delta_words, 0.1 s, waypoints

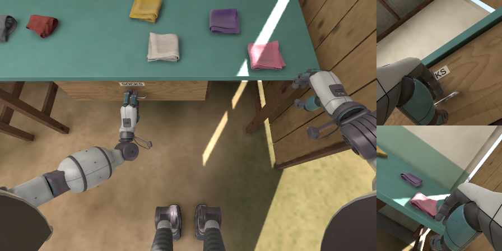R 361 523 314, 0 92 40, 0 -40 92, 33, tips 21 31 153, 30 85 154, 6 85 155. L -251 775 436, 0 36 93, 0 93 -36, 32, tips 21 -32 153, 30 -84 154, 6 -84 154. Base. Head 0 69. Camera 1430, 0 93 36, 100 0 0

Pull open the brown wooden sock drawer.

R left 1 down 1 away 1 ccw 1 close 1t500499500i500500500m500500500 L away 1 tipaway 0 close 9t500494500i500504500m500504500 B501500500 E500499
